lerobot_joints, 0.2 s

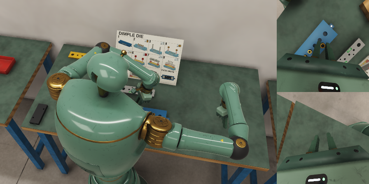R joints 71 77 -69 105 127 -138 23, 374 -492 194, -20 -28 -94, -82 57 0, 27. L joints 90 1 -108 91 133 -104 78, 331 -2 101, -26 24 -94, 68 73 0, 17. Torso joints 391. Base. Camera -445 -415 1352, 54 28 -79, 47 -88 0
{"right_j1.pos": 71.5, "right_j2.pos": 76.5, "right_j3.pos": -68.6, "right_j4.pos": 104.7, "right_j5.pos": 127.3, "right_j6.pos": -138.0, "right_j7.pos": 22.7, "right_grip.pos": 24, "left_j1.pos": 90.4, "left_j2.pos": 1.4, "left_j3.pos": -108.4, "left_j4.pos": 91.2, "left_j5.pos": 132.8, "left_j6.pos": -103.9, "left_j7.pos": 78.2, "left_grip.pos": 15, "t1.pos": 390.9, "forward.pos": 0.0, "left.pos": 0.0, "turn_left.pos": 0.0}

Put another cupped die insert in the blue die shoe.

{"right_j1.pos": 71.5, "right_j2.pos": 76.5, "right_j3.pos": -68.6, "right_j4.pos": 104.7, "right_j5.pos": 127.4, "right_j6.pos": -138.1, "right_j7.pos": 22.7, "right_grip.pos": 24, "left_j1.pos": 87.2, "left_j2.pos": -4.0, "left_j3.pos": -108.9, "left_j4.pos": 85.0, "left_j5.pos": 130.7, "left_j6.pos": -102.6, "left_j7.pos": 77.6, "left_grip.pos": 0, "t1.pos": 390.9, "forward.pos": 0.2, "left.pos": -0.1, "turn_left.pos": 0.0}
